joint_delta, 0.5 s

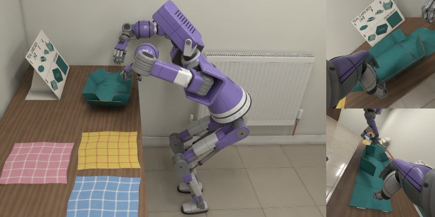R joints -32 98 65 83 146 -72 -80, 492 -376 101, 10 27 -96, 33 90 28, 47, tips 15 16 125, 21 77 125, 4 78 125, -13 78 122. L joints 150 12 -98 122 72 -85 107, 432 -74 118, 0 0 -100, -100 10 0, 28, tips 16 -17 106, 16 -76 107, 6 -43 74, -10 -40 66. Torso joints 266. Base. Camera 471 1662 1051, -11 -84 -54, -99 9 6

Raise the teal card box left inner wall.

R500500500501499501501501t500500500i500499500m500499500r500500500 L500500500500500500500567t499528517i504471517m498445551r497446557 B500500500
